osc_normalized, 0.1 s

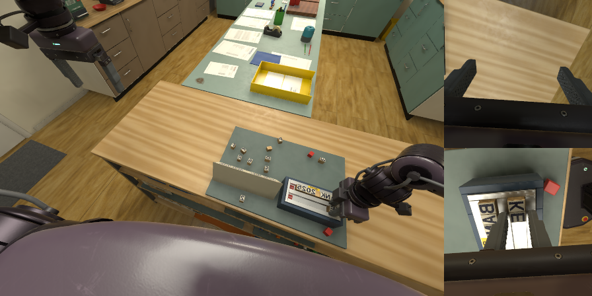R 331 -320 96, 0 0 -100, -98 18 0, 27. L 433 397 397, 0 0 -100, 0 100 0, 110. Base. Camera 125 13 662, 55 10 -83, 19 -98 0

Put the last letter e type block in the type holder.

[0.044, -0.007, 0.055, -0.001, 0.000, 0.083, 0.51, -0.002, -0.001, 0.001, 0.000, 0.000, 0.000, -1.00, 0.000, 0.000, 0.000]
